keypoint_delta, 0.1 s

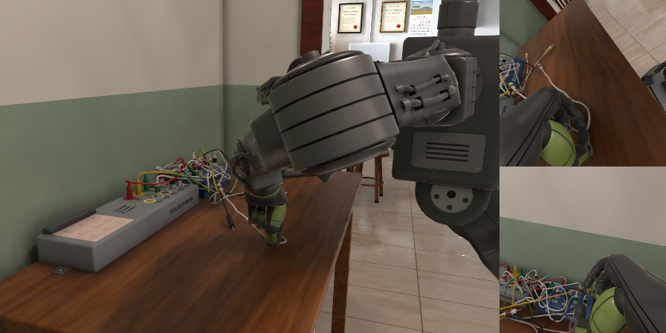R 49 111 1144, -50 76 -42, -86 -39 33, 13, tips 17 27 106, 17 67 108, 6 44 75, -10 40 66, -22 39 60. L 49 325 729, 0 100 -1, -17 -1 -99, 0, tips 18 -38 107, 19 -51 108, 7 -45 63, -10 -43 56, -22 -42 51. Base. Camera 333, 0 23 97, 100 -1 0

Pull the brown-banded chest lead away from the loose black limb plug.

R500500500504502499496498502t500500500i500500500m500500500r500500500l500500500 L501500494499500500500500500t501490494i502509494m500500500r500500500l500500500 B500500500
